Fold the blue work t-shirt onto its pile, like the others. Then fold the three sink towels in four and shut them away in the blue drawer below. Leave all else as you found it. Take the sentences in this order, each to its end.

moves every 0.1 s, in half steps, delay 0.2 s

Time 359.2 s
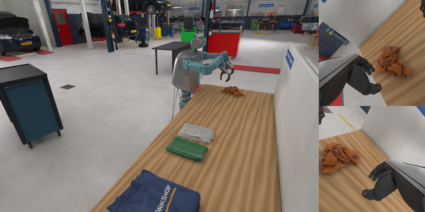C527 R667658699484598508587518455039t515520624i521574626m504574625e607614649 L696658754484598508412482545040t515481624i521426625m504425625e702624830

B501507499
B501506499
B501505499
B501504499
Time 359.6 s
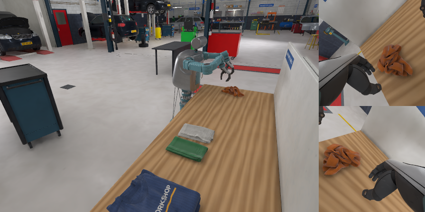C527 R669658701484598508587518455039t515520624i521574626m504574625e609614651 L698658756484598508413482545040t515481624i521426625m504425625e704624832

B500503500
hold
B500501500
hold
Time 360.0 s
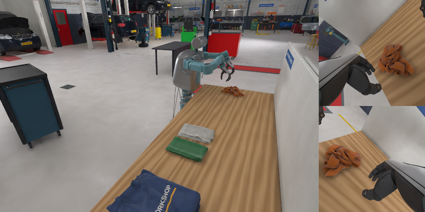C527 R670658702484598508587518454039t515520624i521574626m504574625e609614652 L698658757484598508413482545040t515481624i521426625m504425625e705624833

hold
hold
hold
hold
hold
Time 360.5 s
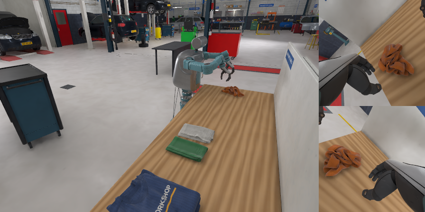C527 R670658702485598508587518454039t515520624i521574626m504574625e609614652 L699658757484598508413482545040t515481624i521426625m504425625e705624833

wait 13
L503502503497506497500t500497500i500503500m500503500
L506506506494512494500t500496500i500502500m500501500
L507512510490518490500t501484497i500509498m500505499
L508516511488522487500t500499500i500501500m500501500
